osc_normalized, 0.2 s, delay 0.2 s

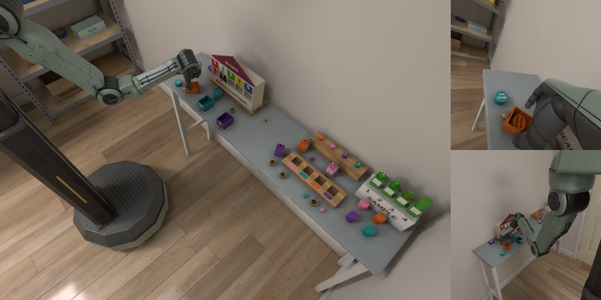R 610 -130 61, -4 4 -100, 74 67 0, 39, tips 19 16 149, 20 96 150, 8 53 89, -13 48 80. Base. Camera 31 -1012 1008, 37 41 -83, 72 -69 -2

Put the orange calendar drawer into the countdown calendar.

[-0.011, 0.009, 0.003, -0.117, -0.100, -0.001, 0.32, 0.000, 0.000, 0.000, 0.000, 0.000, 0.000, 0.000, 0.000, 0.000, 0.000, 0.000, 0.000, 0.000, 0.000, 0.000]
